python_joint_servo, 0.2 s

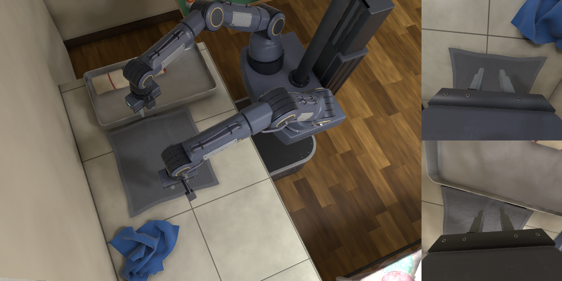R joints -19 62 12 35 -29 92 -83, 623 -20 101, 0 0 -100, -94 -35 0, 34. L joints -10 47 -23 50 -4 84 -96, 614 269 102, -1 0 -100, 100 -1 -1, 34. Torso joints 386. Base. Camera 714 575 1230, -21 -33 -92, -92 39 7
right.servo_j([-0.335, 1.088, 0.215, 0.610, -0.498, 1.611, -1.456])
right.gripper.move(0.034)
left.servo_j([-0.174, 0.822, -0.398, 0.868, -0.061, 1.460, -1.672])
left.gripper.move(0.034)
torso.move(0.386)
base.move(0.000, 0.000, 0.000)

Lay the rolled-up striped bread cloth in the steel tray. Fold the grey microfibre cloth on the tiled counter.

right.servo_j([-0.368, 1.124, 0.194, 0.564, -0.481, 1.624, -1.306])
left.servo_j([-0.172, 0.846, -0.393, 0.857, -0.058, 1.447, -1.662])
